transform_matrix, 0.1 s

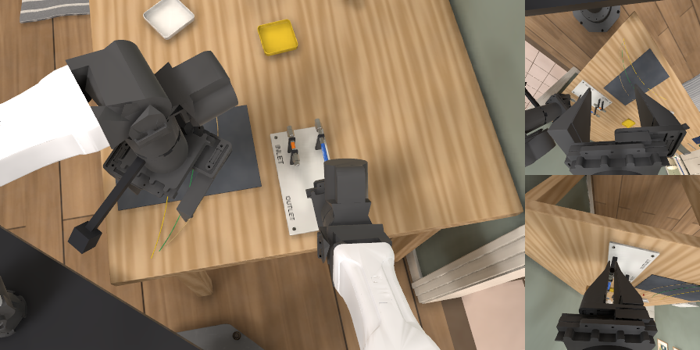R 450 -83 60, 48 22 -85, -63 76 -16, 8. L 302 137 253, 4 -1 -100, -1 100 -1, 75. Camera 201 -80 912, 29 17 -94, 49 -87 -1
right matrix: -0.612 -0.632 0.475 0.450 -0.616 0.758 0.215 -0.083 -0.496 -0.161 -0.853 0.060; gripper: 0.008
left matrix: -0.999 -0.011 0.039 0.302 -0.012 1.000 -0.013 0.137 -0.039 -0.014 -0.999 0.253; gripper: 0.075

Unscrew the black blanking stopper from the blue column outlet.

right matrix: -0.519 -0.568 0.639 0.450 -0.729 0.685 0.016 -0.083 -0.447 -0.457 -0.769 0.060; gripper: 0.003
left matrix: -0.999 -0.011 0.039 0.303 -0.012 1.000 -0.013 0.137 -0.039 -0.014 -0.999 0.253
